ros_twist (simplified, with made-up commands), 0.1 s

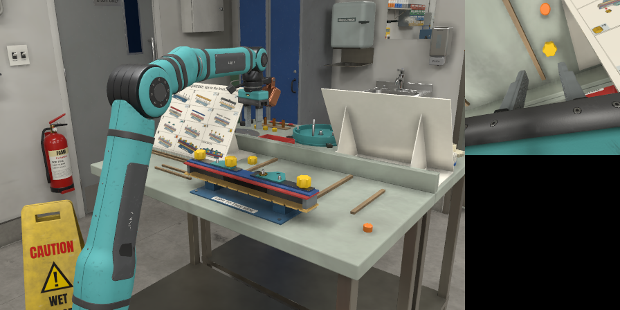R 822 -47 150, -1 -1 -100, 41 91 -1, 46. Base. Camera -461 -635 477, 85 44 -30, 46 -89 -3

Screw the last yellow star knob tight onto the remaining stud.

twist: {linear: {x: 0.011, y: 0.010, z: -0.208}, angular: {x: 0.01, y: 0.01, z: 0.14}}
gripper: {position: 0.046}
cmd_vel: {linear: {x: 0.000, y: 0.000}, angular: {z: 0.00}}
